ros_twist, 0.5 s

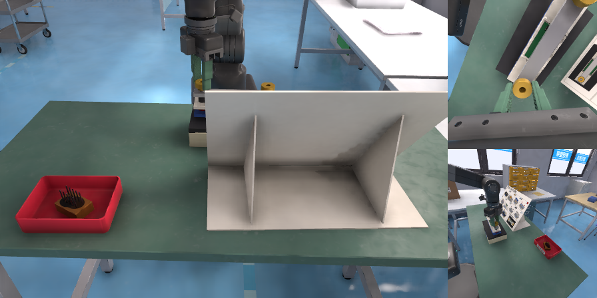R 448 -100 150, 0 0 -100, 87 50 0, 32. Base. Camera 1194 -120 485, -81 8 -58, 9 100 1

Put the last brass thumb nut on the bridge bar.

twist: {linear: {x: 0.000, y: 0.000, z: -0.001}, angular: {x: 0.00, y: 0.01, z: -2.18}}
gripper: {position: 0.022}
cmd_vel: {linear: {x: 0.000, y: 0.000}, angular: {z: 0.000}}
